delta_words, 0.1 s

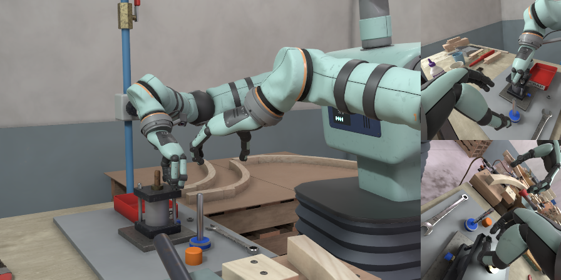R -72 231 887, 0 100 0, 46 0 -89, 10, tips 14 23 90, 14 56 91, 6 36 63. L 19 146 779, -7 82 57, 99 0 11, 60, tips 12 -3 105, 20 -75 105, 6 -76 105. Base. Camera 346, 0 15 99, 100 0 0

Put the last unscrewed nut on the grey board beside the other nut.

R left 1 cw 8 open 1t500500500i500501500m500500500 L right 0 open 1t500500500i500500500m500500500 B500500500
